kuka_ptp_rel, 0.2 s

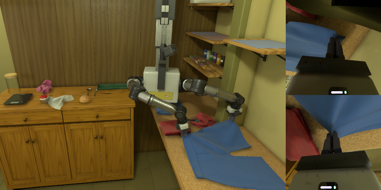R joints 100 -6 -109 76 -69 62 -27, 495 171 78, -4 22 -97, 98 21 0, 5. L joints 110 -3 105 117 71 69 -94, 307 542 118, -10 -2 -99, -22 98 0, 2. Torso joints 378. Base. Camera 1749 -24 891, -92 -7 -39, -8 100 2

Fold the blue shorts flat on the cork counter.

R: PTP_REL {A1 0.49, A2 1.80, A3 1.23, A4 2.70, A5 0.35, A6 -1.23, A7 0.78}
R: GRIP(1.0)
L: PTP_REL {A1 1.55, A2 -0.78, A3 -1.97, A4 0.13, A5 -2.29, A6 1.52, A7 0.51}
L: GRIP(2.2)
